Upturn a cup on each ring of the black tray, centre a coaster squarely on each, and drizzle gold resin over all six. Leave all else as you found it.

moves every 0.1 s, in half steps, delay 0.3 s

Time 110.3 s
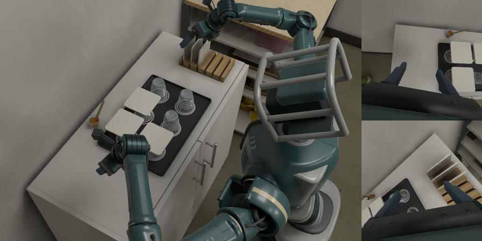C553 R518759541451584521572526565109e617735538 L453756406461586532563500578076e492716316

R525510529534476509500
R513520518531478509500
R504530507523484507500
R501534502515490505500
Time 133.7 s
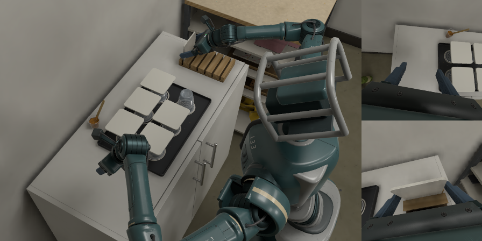C553 R514786562432564536547500588109e626742536 L453756406461586531563500578076e491716316

R500498500500500500460
R500500500500500500460
R500500500500500500490
R500498500500500500490
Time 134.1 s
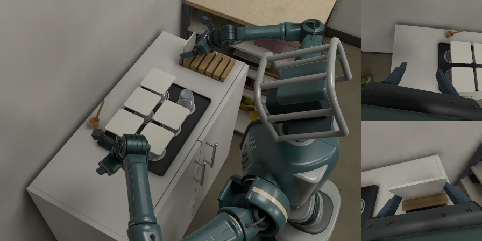C553 R514786562432564536547500588101e626742536 L453756406461587531563500578076e492716316

R500490500500500500490
R500474500
R500448500
R500424500496502498500
R499410498488510496500
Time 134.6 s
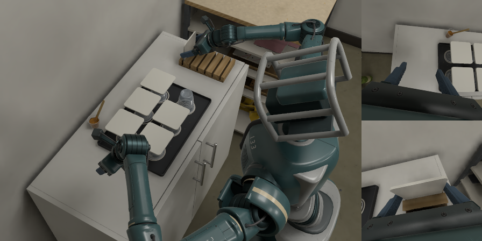C553 R514785562432564536547500588100e626742536 L453756406461586531563500578076e492716316

R501406497477516493500
R500412493471522492500
R500420486469524491500
R500444469469524491500
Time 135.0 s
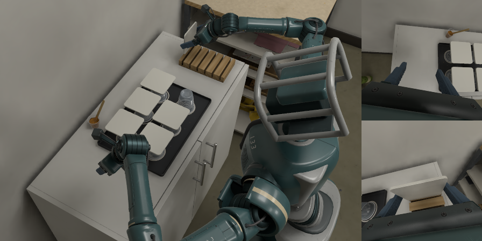C553 R514771562434566535549503587100e625740536 L453756406461586531563500578076e492716316

R500470458469522491500e464478503
R501488448469524491500e468476501
R500498443468524490500
R499502442468524490500
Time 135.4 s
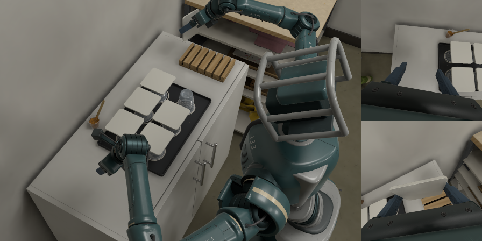C553 R514755559444577529563517576100e617735538 L453756406461586531563500578076e491716316

R499500442469524491500
R501500441469524491500
R499500442469522491500
R500500443469522491500
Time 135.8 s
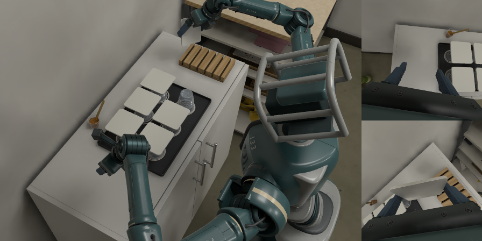C553 R514754549453586520575527561100e610731538 L453756406461587531563500578076e492716316

R499500442469524491500
R499500442468524490500
R499500442468522490500
R499502442469524491500
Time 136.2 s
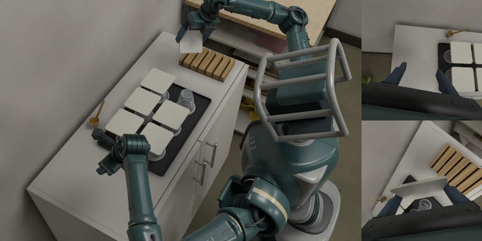C553 R514754535462592505587534537100e605730538 L453756406461586531563500578076e492716316

R501502441469524491500
R499500442469522491500
R499498442469522491500
R499498442469524491500
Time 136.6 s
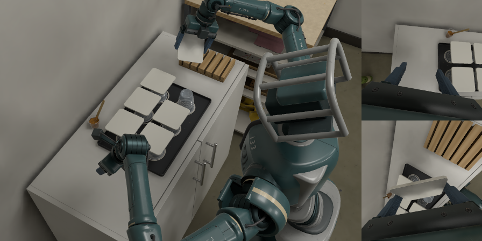C553 R514754523468594489593533513100e601729538 L453756406461587531563500578076e492716316

R499500442469524491500
R498502444469524491500
R499504449468524490500e503502501
R500518462469522491500
